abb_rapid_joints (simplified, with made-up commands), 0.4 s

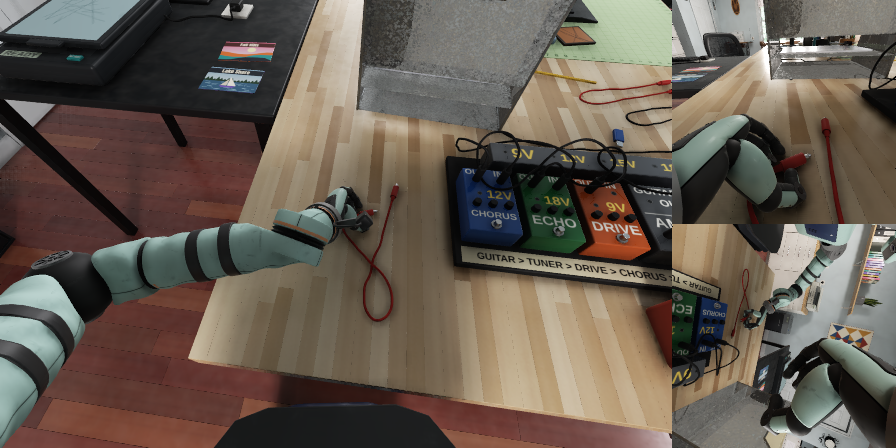R joints 91 113 -73 90 -41 82 23, 499 -422 300, 73 23 -64, -30 96 0, 14, tips 14 21 91, 14 58 92, 5 37 62. L joints 61 31 -64 109 32 -75 138, 514 -66 -1, 13 -66 -74, -98 -19 0, 12, tips 14 -23 90, 14 -57 91, 5 -37 64. Torso joints 164. Base. Head -1 44. Camera 191 -4 473, 54 -2 -84, -2 -100 0
T_ROB_R: MoveAbsJ [90.5,113.3,-72.8,90.0,-41.4,82.1,23.3], v10, fine, tool0;
T_ROB_R: g_MoveTo 14.0;
T_ROB_R: Set_thumb [14.5,20.8,90.6];
T_ROB_R: Set_index [14.1,57.7,91.7];
T_ROB_R: Set_middle [5.4,37.0,62.1];
T_ROB_L: MoveAbsJ [60.9,31.1,-64.5,108.6,31.7,-75.1,137.8], v10, fine, tool0;
T_ROB_L: g_MoveTo 11.6;
T_ROB_L: Set_thumb [14.5,-22.6,90.2];
T_ROB_L: Set_index [14.5,-57.0,91.5];
T_ROB_L: Set_middle [5.0,-36.6,64.3];
Set_torso [163.9];
Set_base [0.0,0.0,0.0];
Set_head [-1.4,44.0];

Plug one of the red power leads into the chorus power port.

T_ROB_R: MoveAbsJ [90.6,113.3,-72.7,90.0,-41.4,82.3,23.3], v10, fine, tool0;
T_ROB_R: g_MoveTo 14.2;
T_ROB_R: Set_thumb [14.4,21.0,90.6];
T_ROB_R: Set_index [13.9,57.6,91.7];
T_ROB_R: Set_middle [5.4,37.2,61.3];
T_ROB_L: MoveAbsJ [61.5,31.3,-65.2,108.5,31.5,-74.9,138.5], v10, fine, tool0;
T_ROB_L: g_MoveTo 5.7;
T_ROB_L: Set_thumb [14.5,-26.6,90.2];
T_ROB_L: Set_index [14.5,-52.0,91.5];
T_ROB_L: Set_middle [5.0,-36.6,62.7];
Set_base [-0.1,0.0,0.0];
